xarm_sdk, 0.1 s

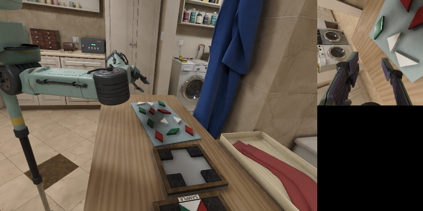R 724 237 127, 69 33 -65, -49 -44 -75, 47. Base. Camera 503 -674 422, 31 86 -40, 95 -30 10
arm.set_servo_cartesian([724.4, 236.8, 127.5, -130.9, -8.2, -57.5])
arm.set_gripper_position(331)
base.move(0.0, 0.0, 0.0)

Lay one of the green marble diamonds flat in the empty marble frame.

arm.set_servo_cartesian([723.3, 237.3, 128.4, -130.8, -8.3, -57.5])
base.move(27.9, -8.8, 0.0)
